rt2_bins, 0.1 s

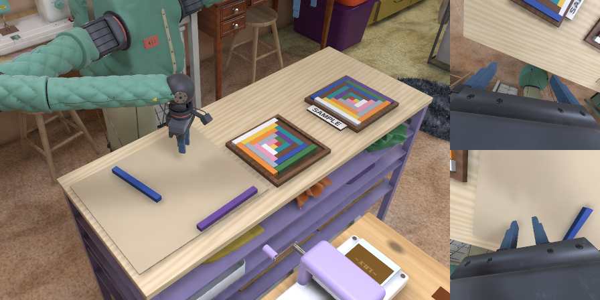R 645 -371 89, 0 1 -100, 44 -90 0, 29. L 629 302 290, 0 0 -100, 0 -100 0, 110. Camera 1384 -1063 983, -47 57 -67, 77 64 0

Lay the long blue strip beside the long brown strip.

0 121 106 128 129 128 110 187 128 128 128 128 128 128 0
